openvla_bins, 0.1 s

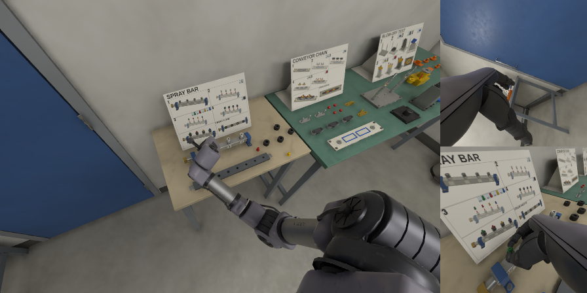R -90 3 845, -52 22 83, 59 -61 53, 3, tips 15 34 125, 21 59 126, 5 44 66, -12 41 59, -27 39 53. L -500 541 511, -66 56 50, 66 75 3, 96, tips 15 12 123, 26 -105 124, 5 -106 125, -16 -106 122, -40 -102 103. Base. Head -53 56. Camera 1655, 0 -56 -83

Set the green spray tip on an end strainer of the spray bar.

128 128 128 128 128 128 13 128 126 128 128 130 128 128 128 128 128 128 128 128 128 128 128 128 128 128 128 128 255 128 128 128 128 128 128 128 128 128 128 128 128 128 128 128 128 128 128 128 128
